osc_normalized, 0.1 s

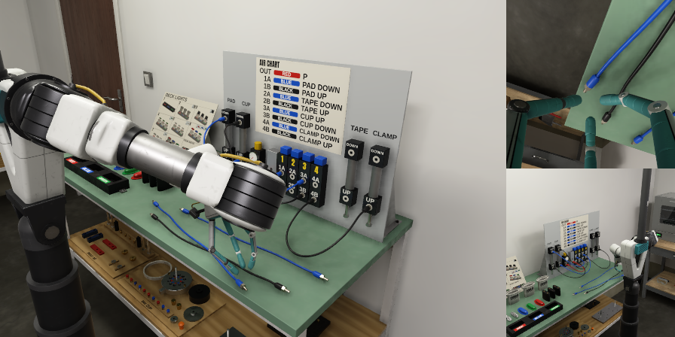R 340 -367 61, 2 -49 -87, 99 -11 9, 30, tips 0 -21 199, 19 11 199, -19 11 200. Base. Camera -223 -933 668, 67 63 -38, 69 -72 1

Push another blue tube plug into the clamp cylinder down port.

[0.002, 0.014, -0.088, 0.000, 0.001, -0.043, 0.66, 0.000, 0.000, 0.000, 0.000, 0.000, 0.000, 0.000, 0.000, 0.000, 0.000, 0.000, 0.000]
